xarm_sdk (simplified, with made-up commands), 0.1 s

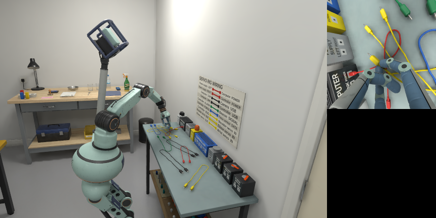R 503 369 50, 29 -40 -87, -55 68 -50, 14, tips 0 28 102, 9 -1 142, -8 -2 142. Base. Camera 4 -1278 795, 24 92 -32, 97 -25 3
arm.set_servo_cartesian([503.0, 368.8, 49.8, -150.3, -1.4, -141.9])
arm.set_gripper_position(86)
arm.move_thumb(0.0, 28.4, 102.0)
arm.move_index(8.6, -1.4, 142.5)
arm.move_middle(-8.1, -2.0, 142.0)
base.move(0.0, 0.0, 0.0)

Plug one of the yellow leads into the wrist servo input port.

arm.set_servo_cartesian([496.7, 360.6, 46.8, -150.2, -1.6, -147.4])
arm.set_gripper_position(77)
arm.move_thumb(0.0, 28.3, 101.4)
arm.move_index(-6.6, -2.7, 133.8)
arm.move_middle(7.6, -3.1, 132.6)
base.move(0.2, 0.0, 0.0)
